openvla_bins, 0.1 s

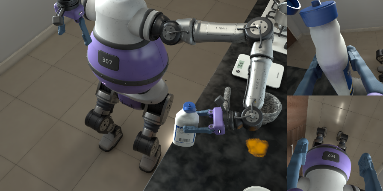R -237 -206 1059, -1 67 74, -87 -37 33, 100. L 155 93 1070, -96 7 27, 13 -73 67, 44. Camera 1019, 1 -67 -74

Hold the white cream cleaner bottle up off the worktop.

128 128 128 128 128 128 255 128 128 128 128 128 128 88
